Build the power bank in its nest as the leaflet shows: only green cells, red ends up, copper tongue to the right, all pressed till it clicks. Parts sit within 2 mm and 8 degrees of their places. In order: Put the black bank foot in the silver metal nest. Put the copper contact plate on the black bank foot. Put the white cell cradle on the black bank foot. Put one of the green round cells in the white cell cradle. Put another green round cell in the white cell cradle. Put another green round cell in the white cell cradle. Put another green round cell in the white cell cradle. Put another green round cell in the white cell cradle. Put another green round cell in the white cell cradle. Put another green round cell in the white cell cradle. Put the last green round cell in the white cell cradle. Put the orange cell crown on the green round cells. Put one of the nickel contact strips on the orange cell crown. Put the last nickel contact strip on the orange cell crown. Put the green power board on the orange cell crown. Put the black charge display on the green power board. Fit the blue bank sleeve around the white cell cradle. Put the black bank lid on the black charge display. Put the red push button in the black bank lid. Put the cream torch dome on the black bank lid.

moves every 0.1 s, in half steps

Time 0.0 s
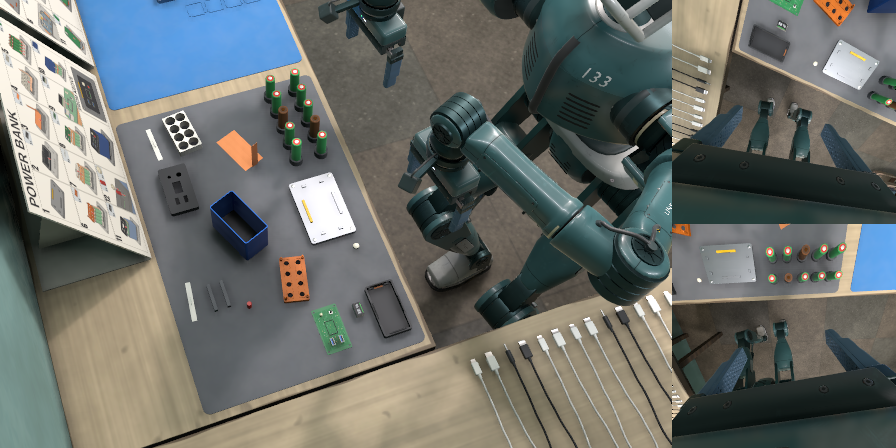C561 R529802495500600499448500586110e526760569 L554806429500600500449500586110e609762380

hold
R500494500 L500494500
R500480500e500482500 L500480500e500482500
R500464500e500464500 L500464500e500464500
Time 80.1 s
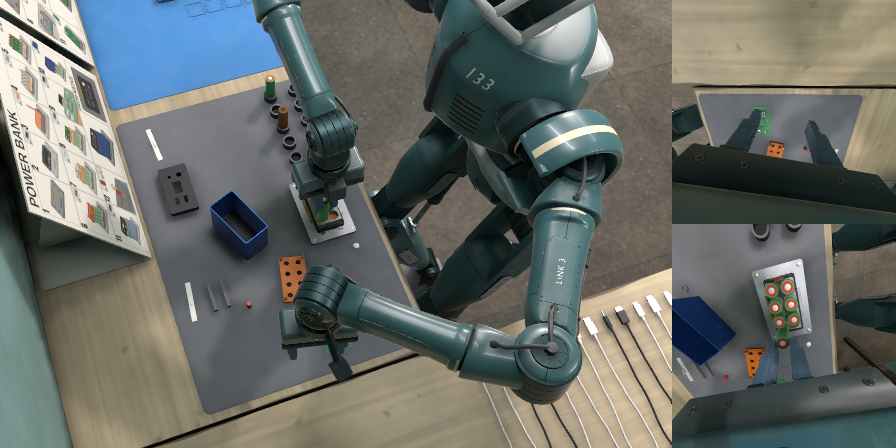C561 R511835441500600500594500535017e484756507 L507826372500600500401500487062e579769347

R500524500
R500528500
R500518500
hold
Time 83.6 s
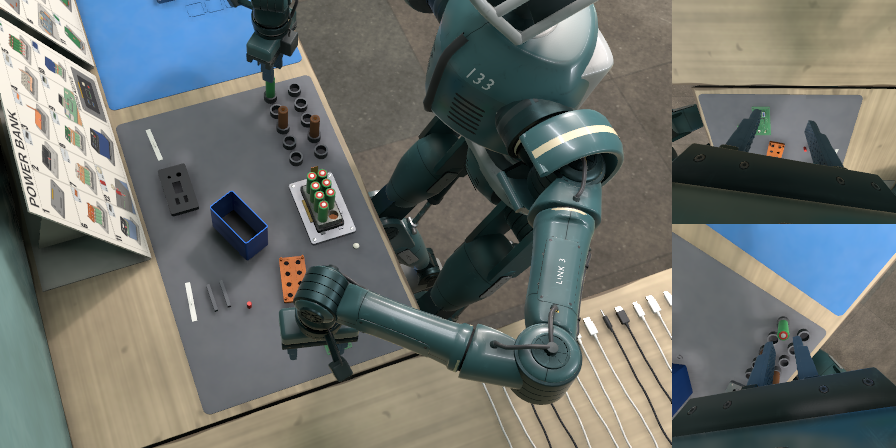C561 R486836512500600500541500591026e501763583 L507826372500600500401500487062e579769347

R503526499
R503532499
R500530500
R500516500
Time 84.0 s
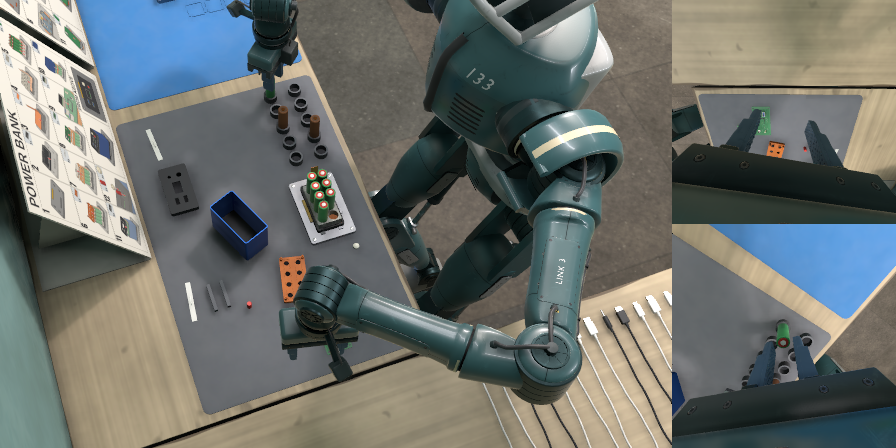C561 R486842511500600500541500591026e500765582 L507826372500600500401500487062e579769347

R500504500
hold
hold
R500500500500500500483
hold
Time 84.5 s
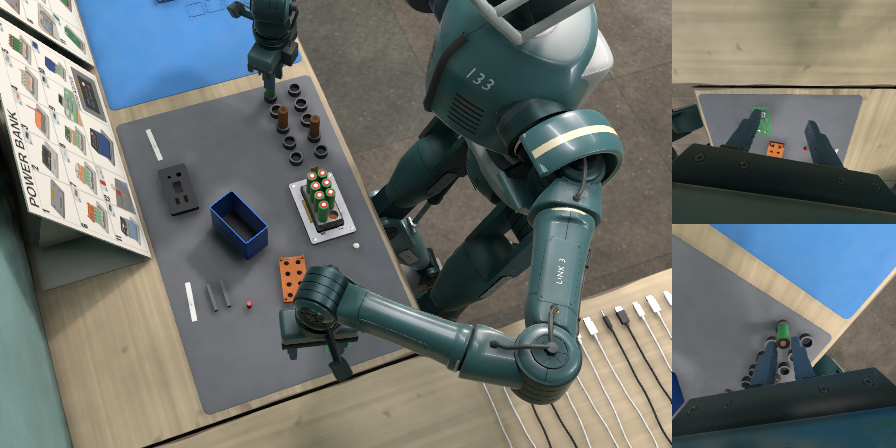C561 R486842511500600500541500591018e500765582 L507826372500600500401500487062e579769347

hold
hold
R500488500
R500468500
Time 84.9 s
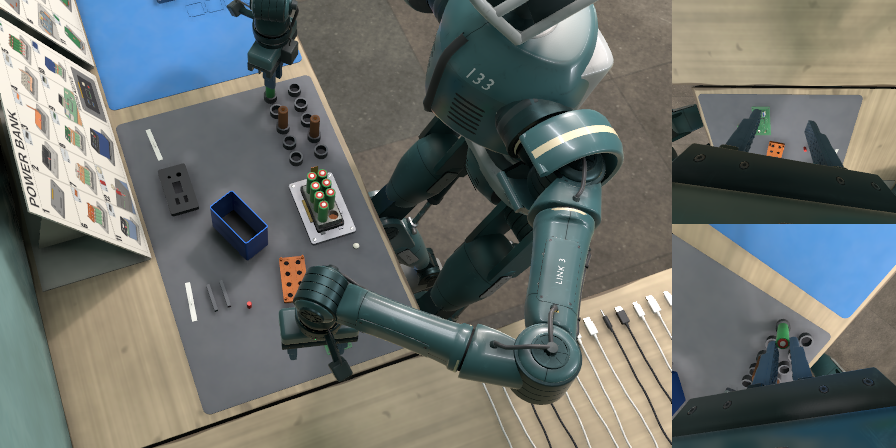C561 R486841511500600500541500591017e500765582 L507826372500600500401500487062e579769347

R504444491
R512420475
R520416454e483452467
R529436436
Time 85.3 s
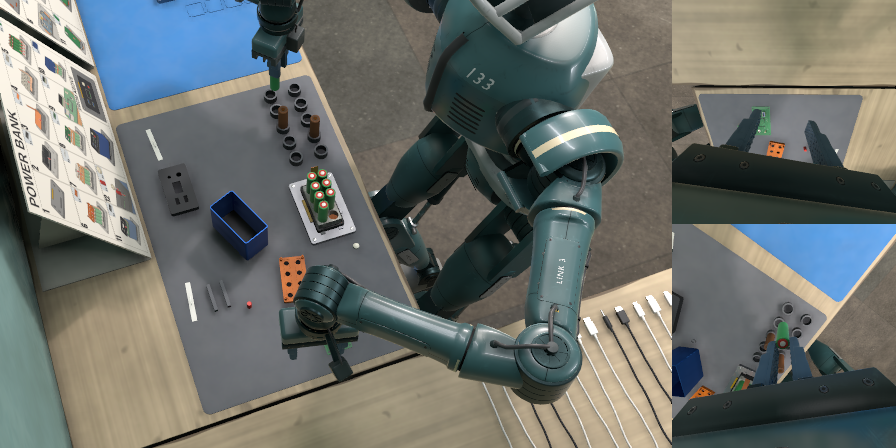C561 R489824504500600500541500591017e499758579 L507826372500600500401500487062e579769347

R537456418
R546474405
R550486396e455460392
R552488392e463462378
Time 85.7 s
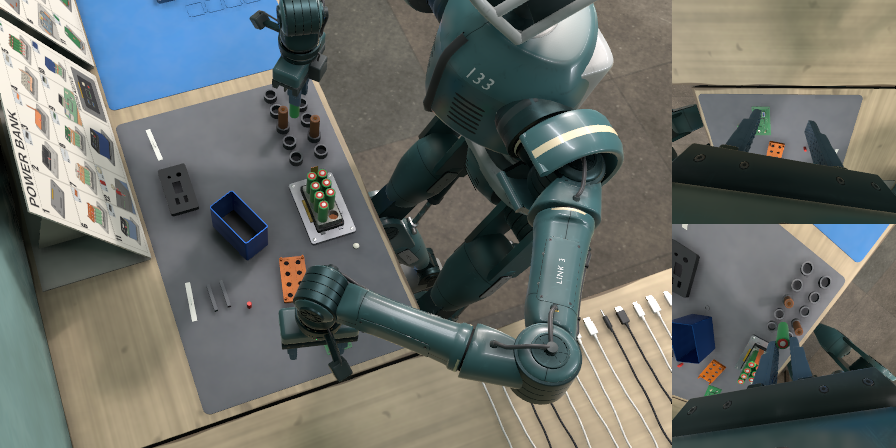C561 R500819483500600501541499591017e489749558 L507826372500600500401500487062e579769347

R552490392e473470376
R552492392e485478375
R551496389e494486375
R551502389e503494375
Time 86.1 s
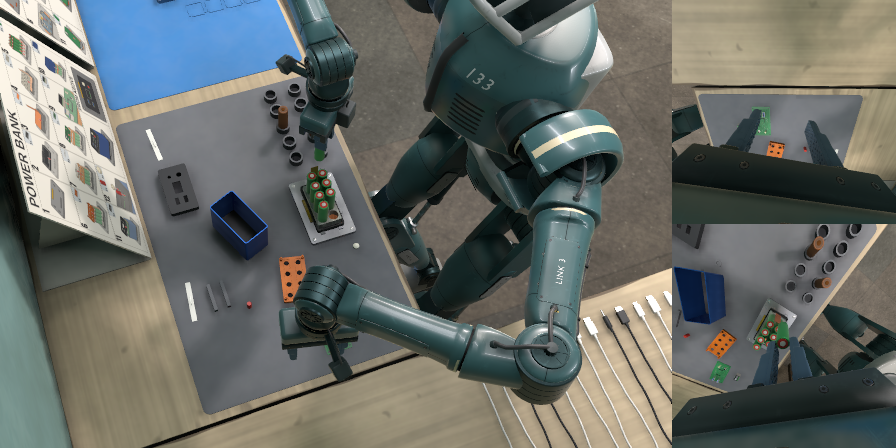C561 R511817459500600501541499591017e486743530 L507826372500600500401500487062e579769347

R549508399e510500387
R540514417e513506409
R526532441
R513556469
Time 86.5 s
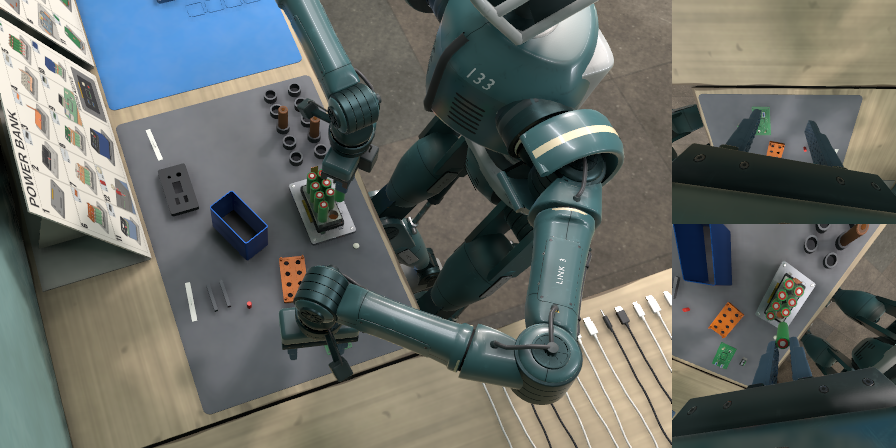C561 R519823443500600501541499591017e488745509 L507826372500600500401500487062e579768347

R503564488497500501500
R501554498
R499538502
hold
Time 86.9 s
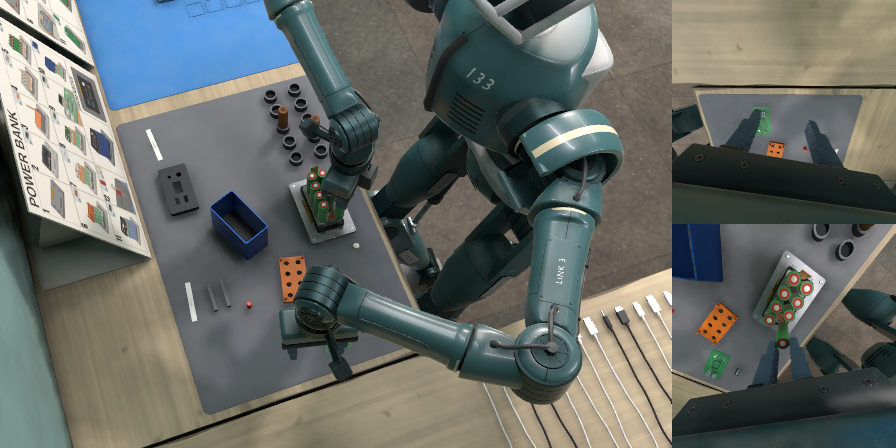C561 R519833443500600500541500591017e487751504 L507826372500600500401500487062e579769347

R500502500
hold
R500500500
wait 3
R489504504
R480510508
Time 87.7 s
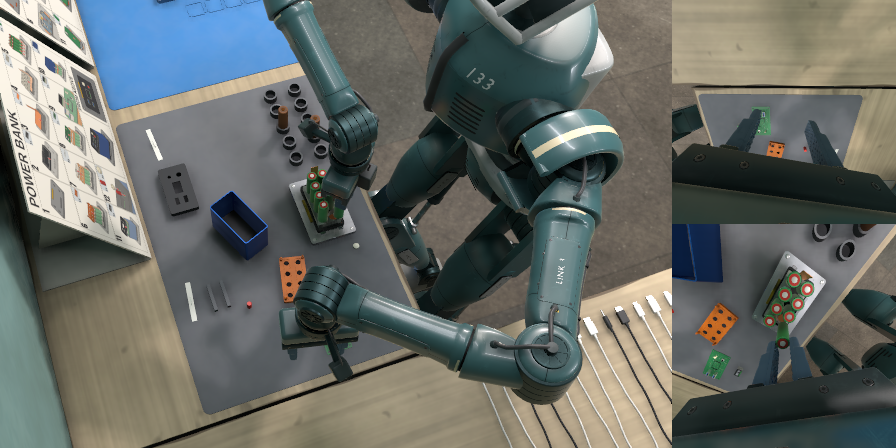C561 R519834443500600500541500591017e487751505 L507826372500600500401500487062e579769347

R486516506
R496518503
R500522500
R500528500
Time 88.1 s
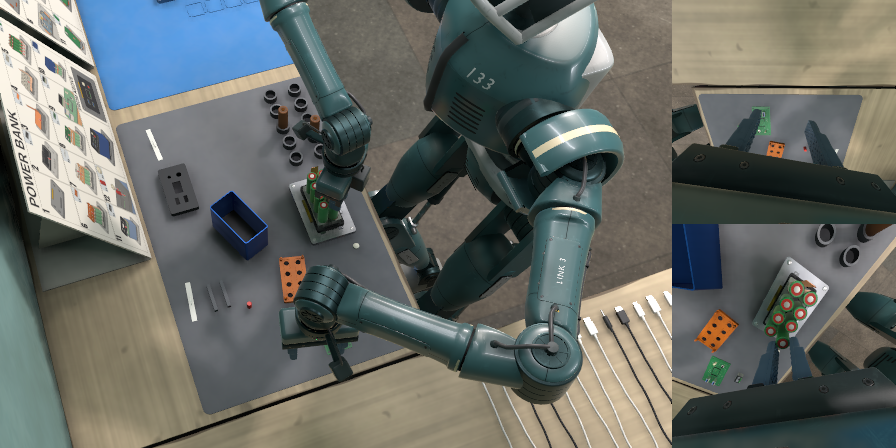C561 R517837444500600500541500591017e486753506 L507826372500600500401500487062e579768347

R499530502
R496522503
hold
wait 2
R496504503
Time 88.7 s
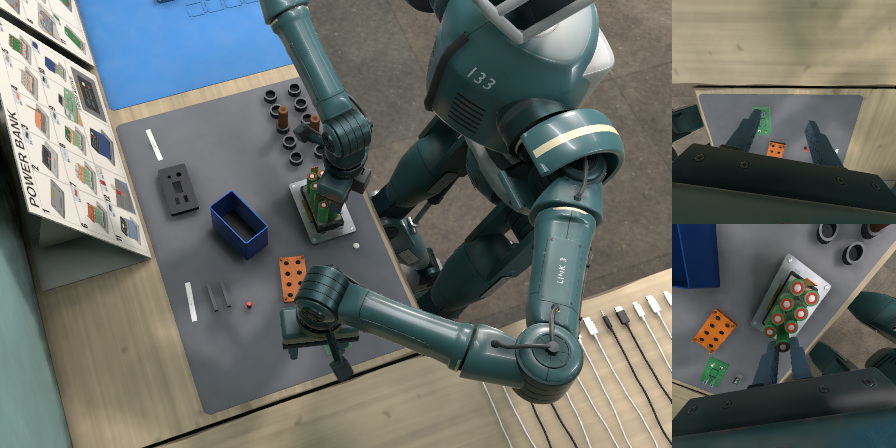C561 R517838444500600500541501591017e486754505 L508826372500600500401500487062e579769347

R496494503
R499482502
R505472498e505478503
R512478494
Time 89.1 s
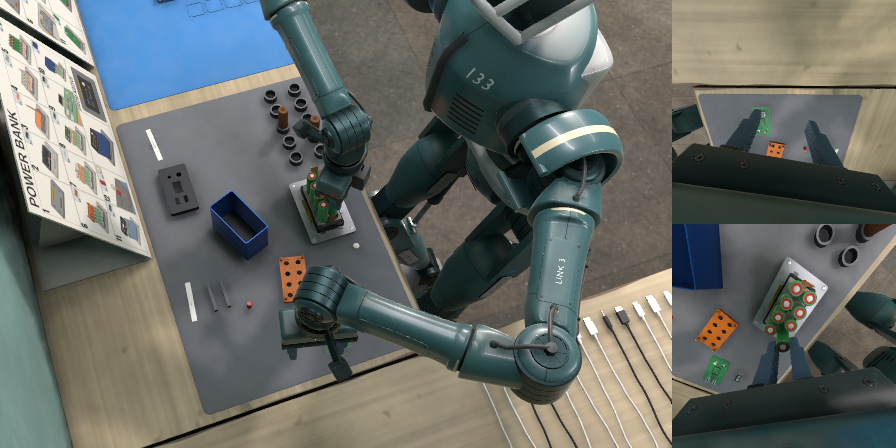C561 R517835444500600500541500591017e486752506 L507826372500600500401500487062e578769347

R515488492
R512496494
hold
R500500500
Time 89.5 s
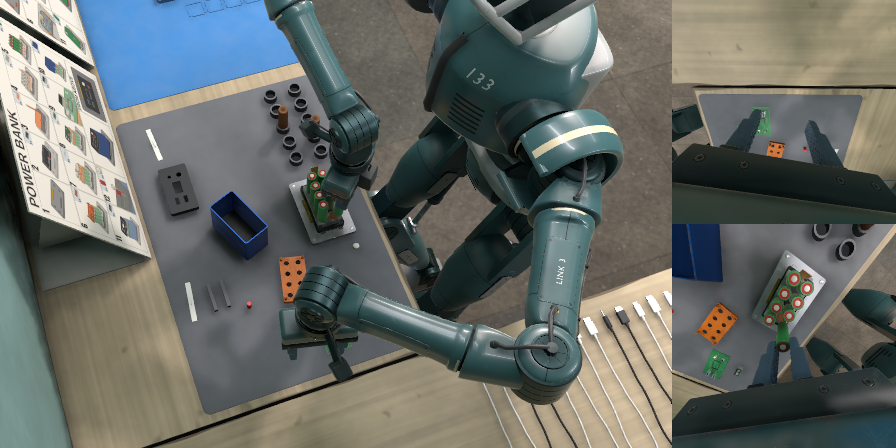C561 R520833443500600500541500591017e487751504 L507826372500600500401500487062e579769347

hold
hold
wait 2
R494504504498500495500
R488508506495500491500
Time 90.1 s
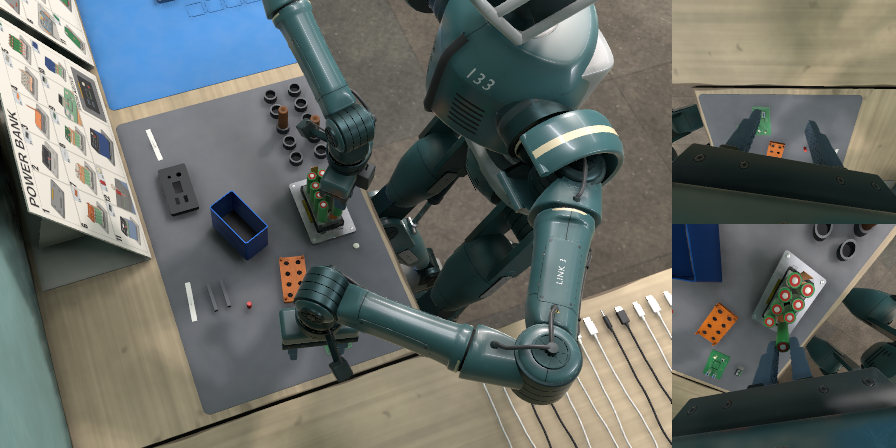C561 R519834443502600499541500591017e486751506 L507826372500600500401500487062e579769347

R490512506496500494500
R494512504497500496500
R497514501
R500516500
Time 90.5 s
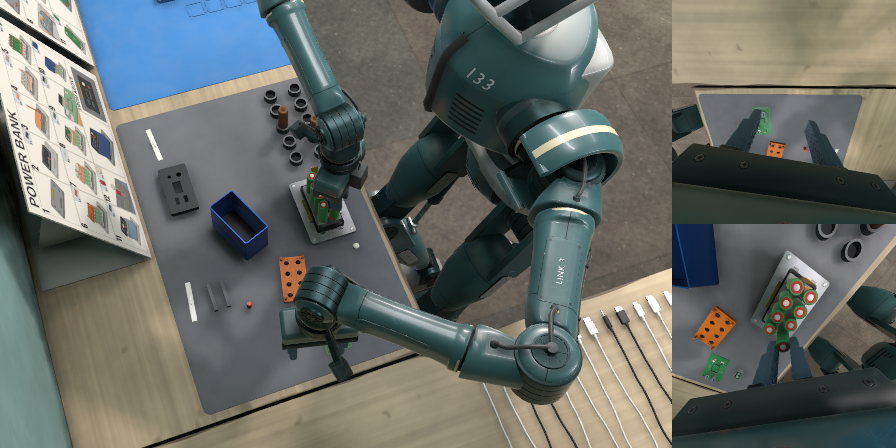C561 R517837444505600497541501591017e485754508 L507826372500600500401500487062e579769347

R500522500
R500524500
R500520500
R500520500
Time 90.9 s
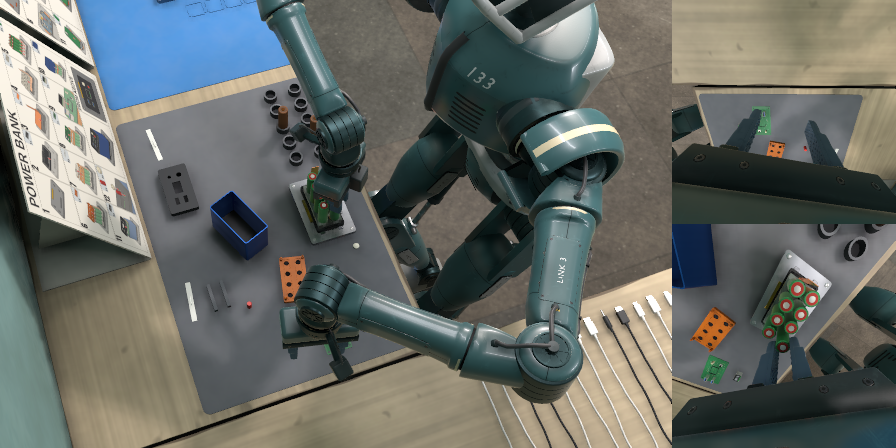C561 R517838444504600497541501591017e485755508 L507826372500600500401500487062e579769347

hold
hold
hold
R502496501
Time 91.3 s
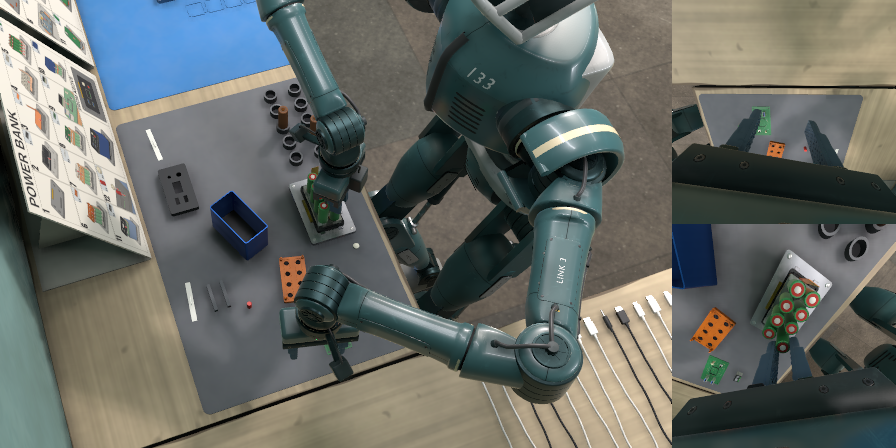C561 R517838444504600497541501591017e485755508 L507826372500600500401500487062e579769347

R502478501
R500478500
hold
R500504500
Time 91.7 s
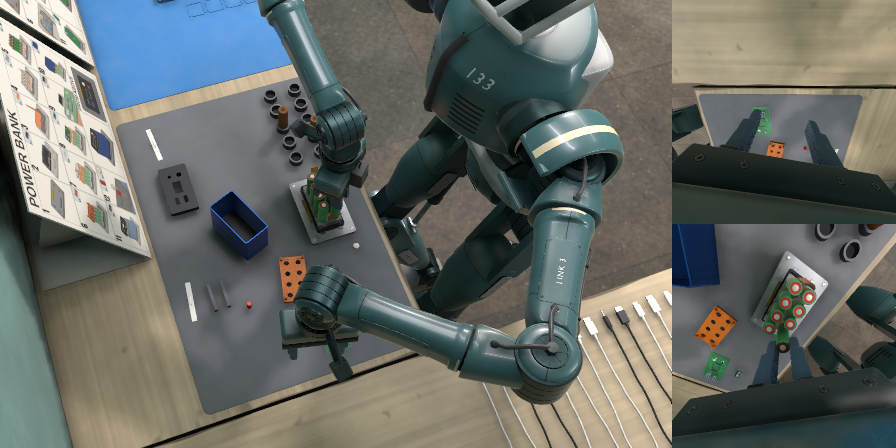C561 R517836444505600497541501591017e485754509 L507826372500600500401500487062e579769347

R500514500
R500524500
R500528500
R500518500
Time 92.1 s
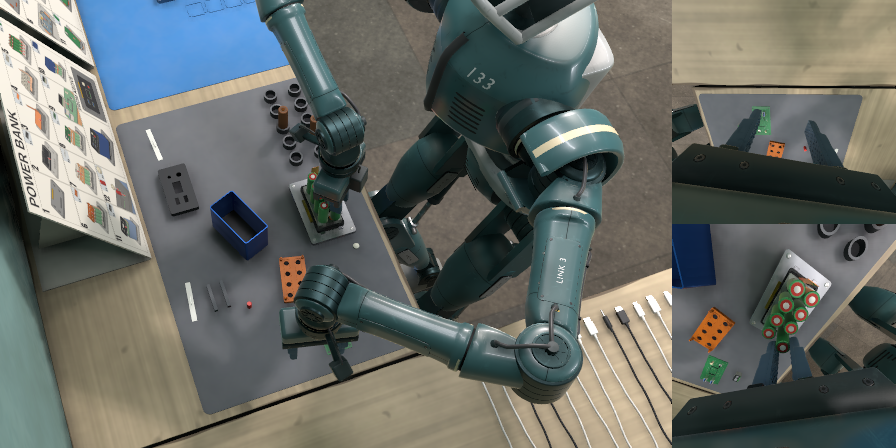C561 R517839444505600497541501591017e484756508 L507826372500600500401500487062e579768347

hold
hold
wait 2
R500508500
R500500500
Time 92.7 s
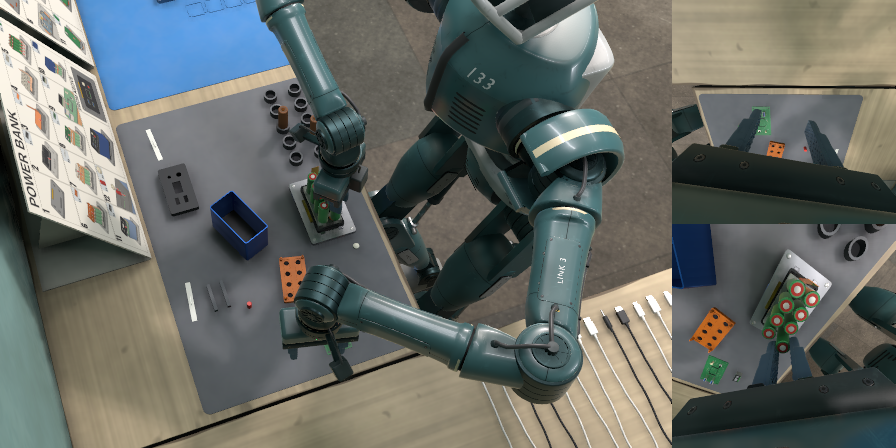C561 R517839444505600497541501591017e485756508 L507826372500600500401500487062e579769347

R500498500
R500498500
R497498501501500503500
R496498503
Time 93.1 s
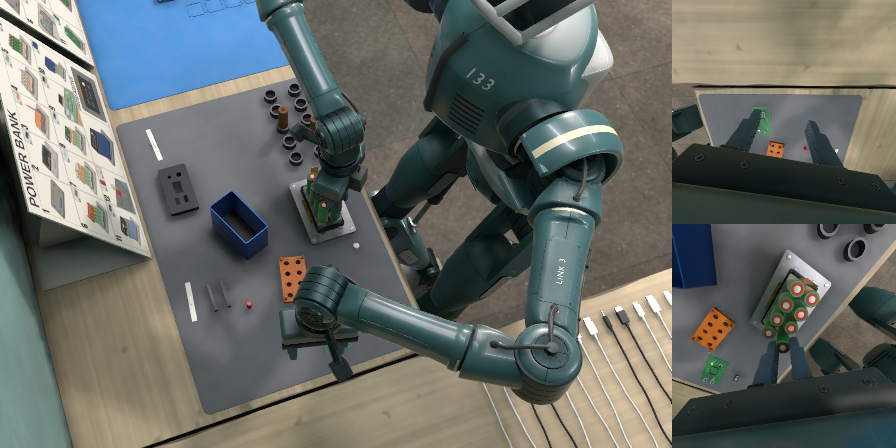C561 R517838444504600497541501591017e485755508 L507826372500600500401500487062e579769347

R496500503501500503500
hold
R500504500
hold
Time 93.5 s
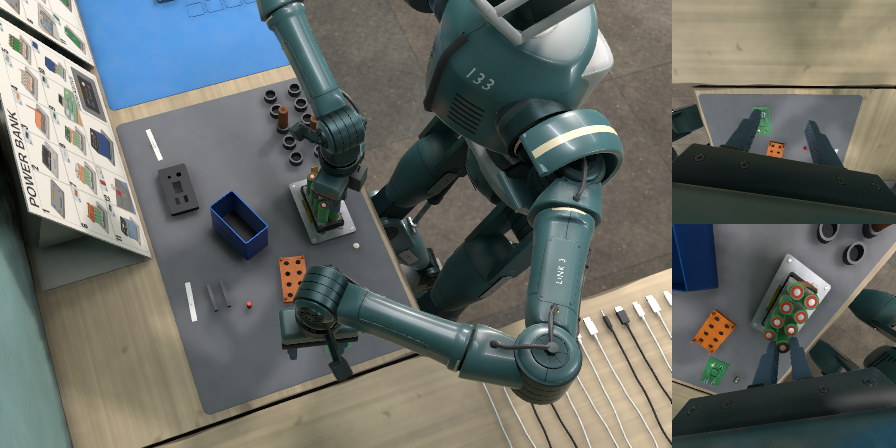C561 R517839444503600498541501591017e485755508 L507826372500600500401500487062e579769347

R500506500
R500506500
hold
hold
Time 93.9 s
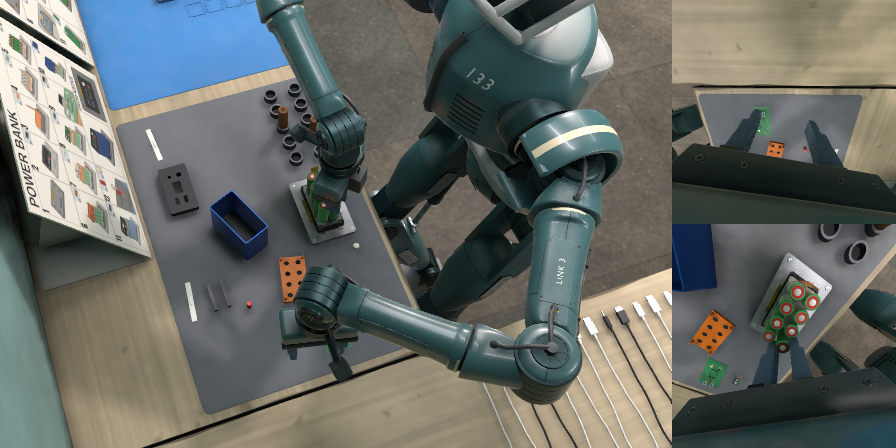C561 R517840444503600498541501591017e485756507 L507826372500600500401500487062e579769347

hold
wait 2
R500506500e503496495
R500512500
R500514500
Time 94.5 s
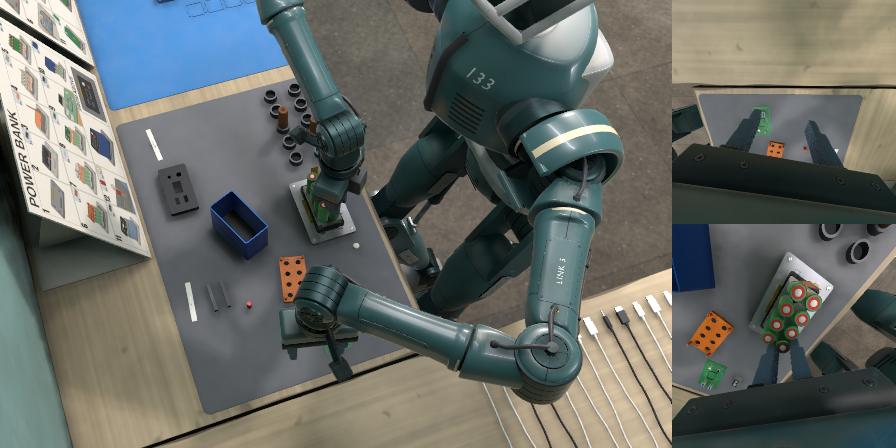C561 R517841444503600498541501591017e485755507 L507826372500600500401500487062e579768347

R500514500
R500510500
hold
hold
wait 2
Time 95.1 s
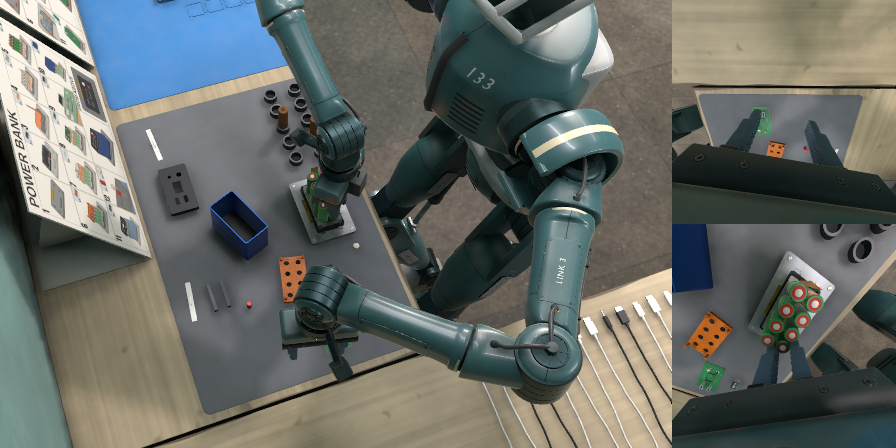C561 R517842444503600498541501591017e485756506 L507826372500600500401500487062e579768347

R500504500500500500510 L500500500500500500496
R500502500500500500509
R500500500
R500492500
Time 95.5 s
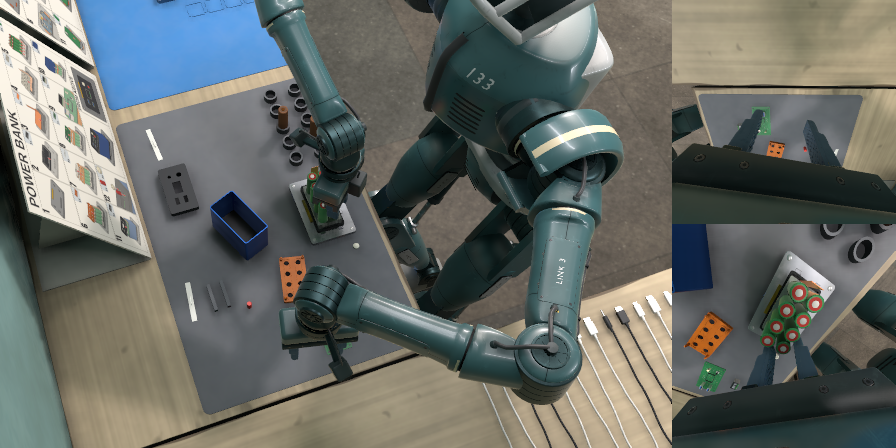C561 R517842444503600498541501591026e485756506 L507826372500600500401500487058e579768347

R499472502
R495456502
R475456510500506500500
R451466523500512500500
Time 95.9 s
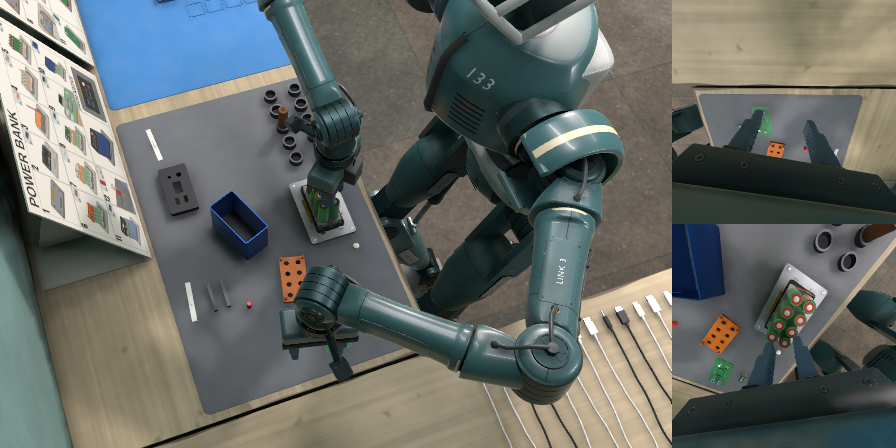C561 R513834446503600498544501590026e485752510 L507826372500600500401500487058e579768347

R421480535500520500500
R396494545502524501500 L498502504
R386512552502526501500 L495510520
R385526554502528501500e493516561 L491522542
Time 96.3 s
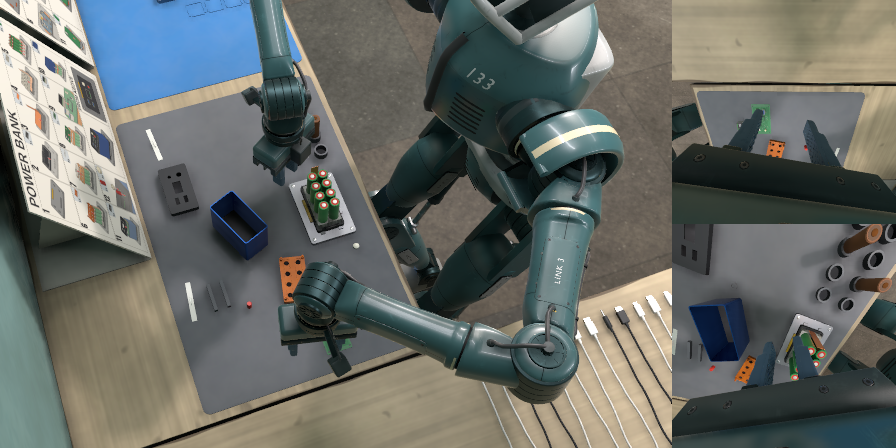C561 R491834456502600498560501580026e482753526 L507828375500600500401500487058e578769347

R386530552502528501500 L484536570
R386530552502528501500 L480546592e442506519
R388532553502526501500 L476552606
R388534553503526504500 L476552606
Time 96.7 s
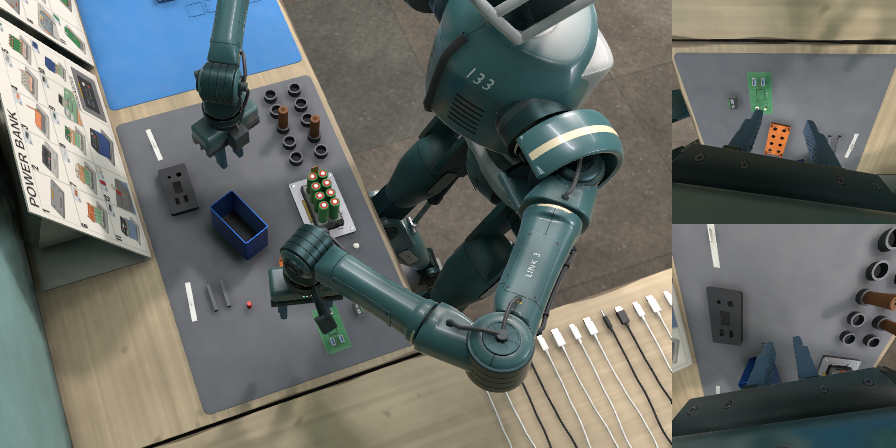C561 R465840467502600498575500566026e481759536 L502838396501600500401501487058e565771352

R387532550503528504500 L477552602
R387530550502528501500 L480548592
R389532551502526501500 L485538568
R397530548501524503500 L493526539
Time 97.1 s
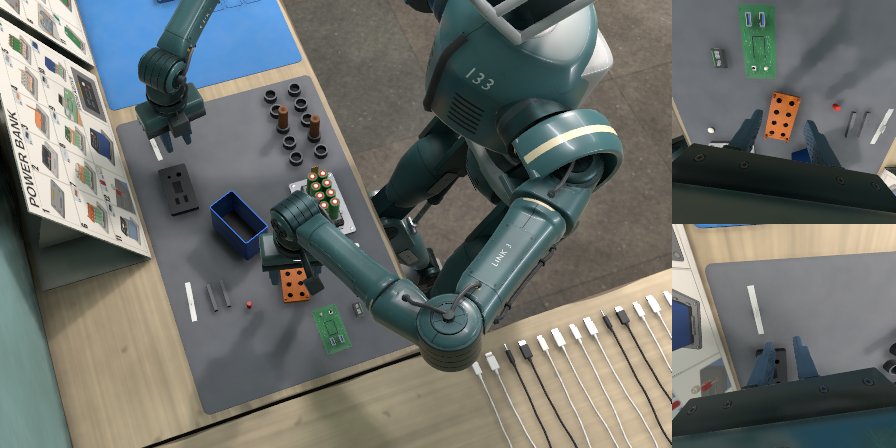C561 R440847478501600499587499549026e480766537 L499847413501600500401501486058e551776360

R421522535501520503500 L498512514
R448514521501512503500
R476506508502506501500 L500500500
hold
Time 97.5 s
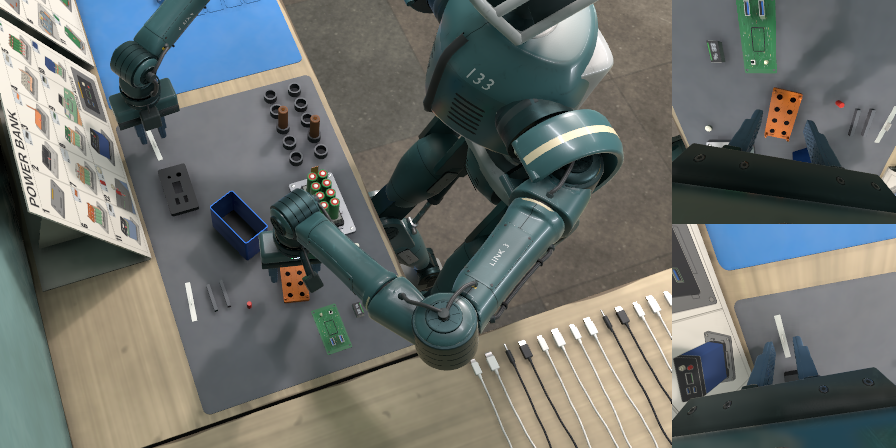C561 R430850483501600500591499541026e479771534 L498848414501600500401501486058e549777361

R499500497499500502500
hold
R500500500
hold
hold
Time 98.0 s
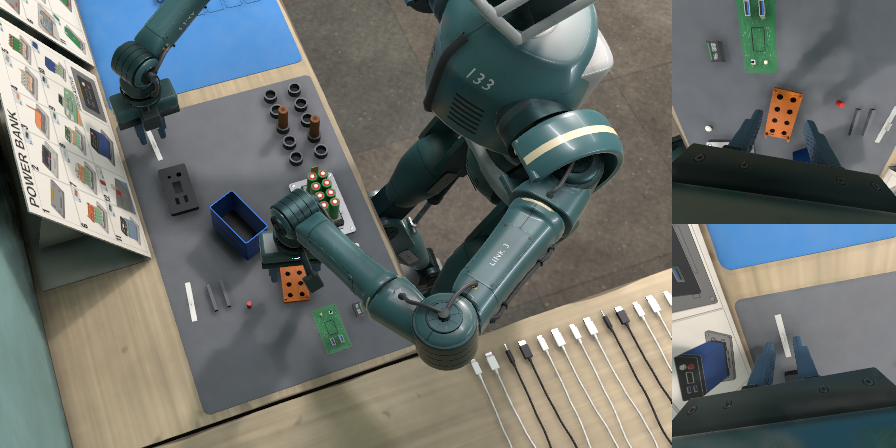C561 R430850483500600500591500541026e479771535 L498848414501600500401501487058e549777361

L501514507
L500530513
L499538511
L500538504
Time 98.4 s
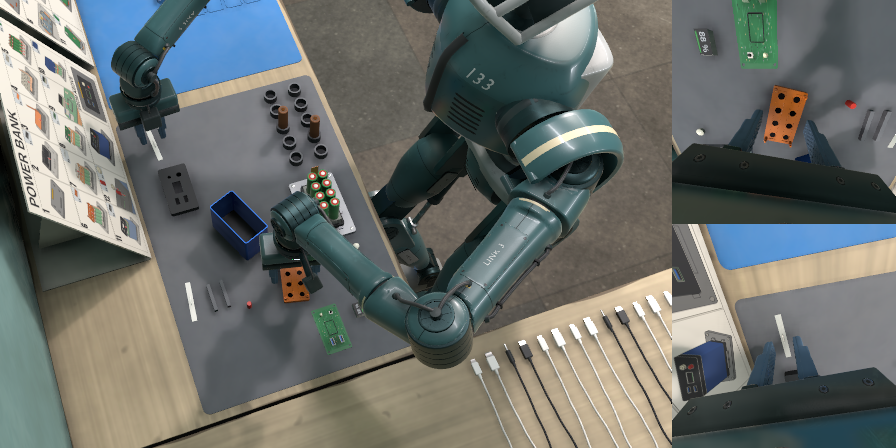C561 R430850483500600500591500541026e479771535 L498855416501600500401501486058e548780362

L502522501
hold
L500500500
hold
L500500500499500502477
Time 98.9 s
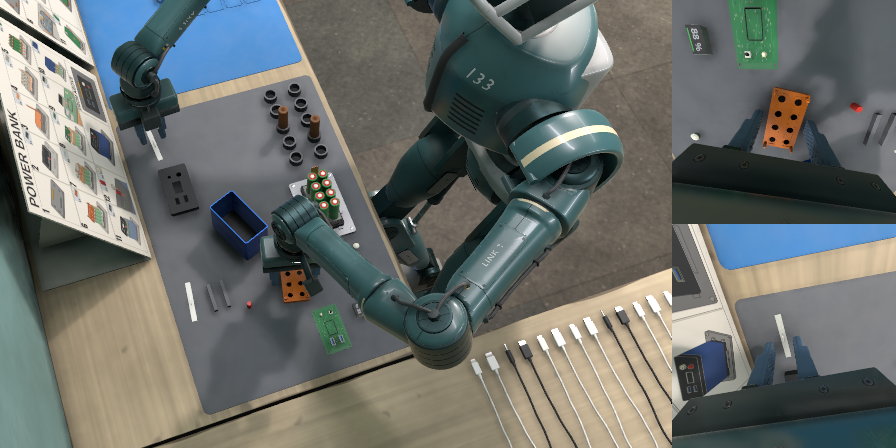C561 R430850483500600500591500541026e479771535 L499857416500600500401500486058e548782363

L500500500
hold
hold
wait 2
L500498500
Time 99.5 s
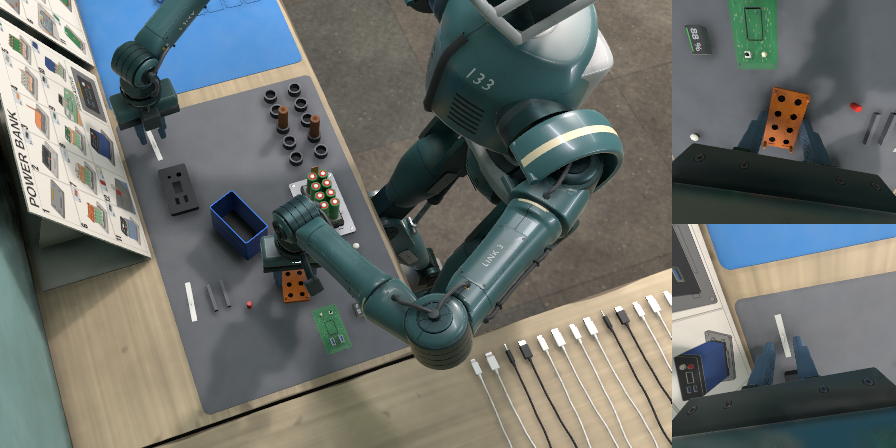C561 R430850483500600500591500541026e479771535 L499857416500600500401500486045e548781363

L500482500
L500462504
L500436513500496500500e495462502
L499416526500494500500
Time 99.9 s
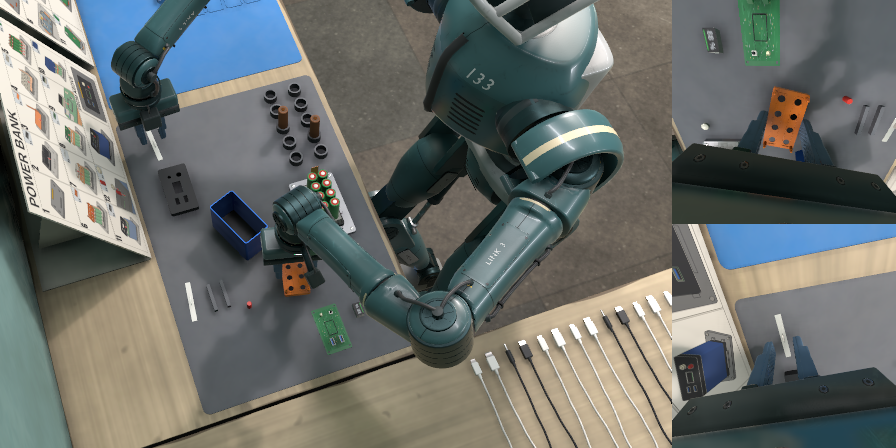C561 R430850483500600500591500541026e479771535 L499848418500600500401500485045e548777362

L499418535501494498500
L498432541501492498500
L496452563500488500500
L499474581500482500500
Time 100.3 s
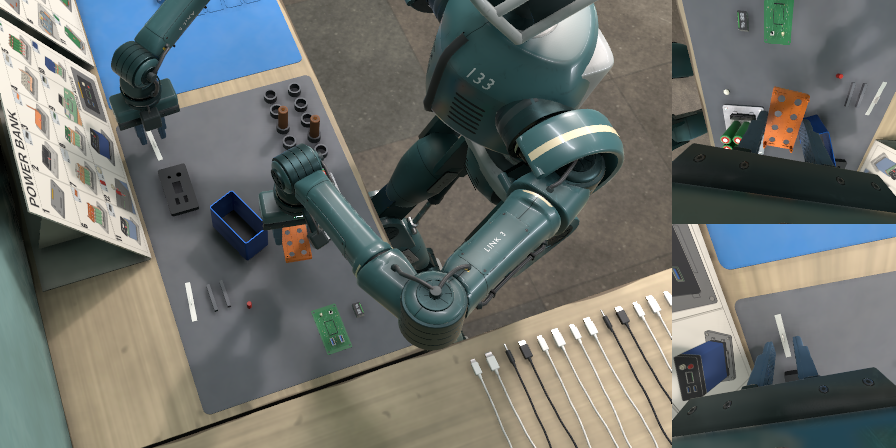C561 R430850483500600500591500541026e479771535 L498833428500600500402500479045e543770367

L498490592500480500500
L499498586502482501500
L499502562502488501500
L499504535502494501500
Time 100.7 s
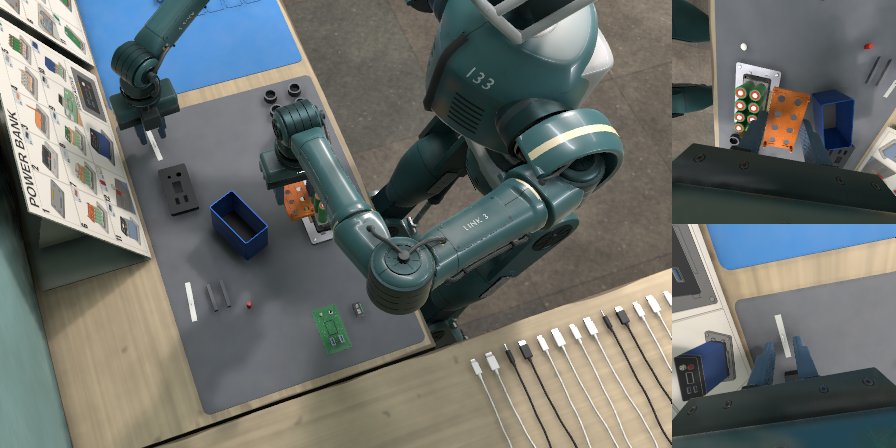C561 R430850483500600500591500541026e479771535 L498832445500600500406500466045e533770378

L499504515
L500502504500498500500
hold
hold
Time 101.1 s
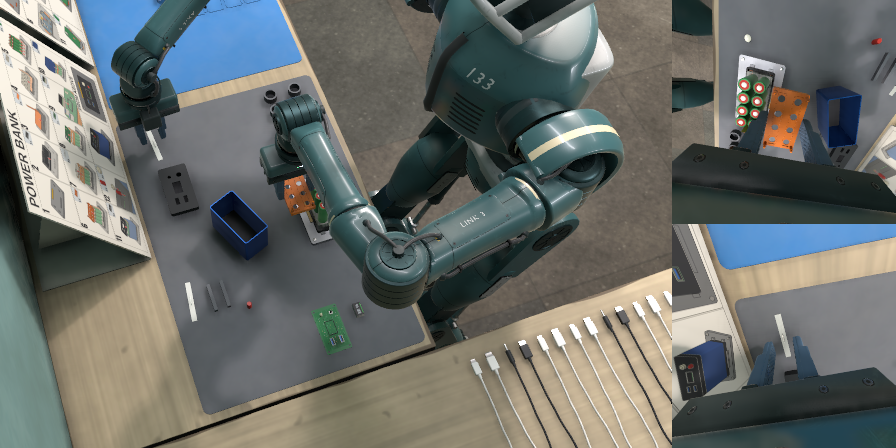C561 R430850483500600500591500541026e479771535 L498833447500600500407500464045e532770380

hold
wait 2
L515502505
L532506511500502500500
L546508515
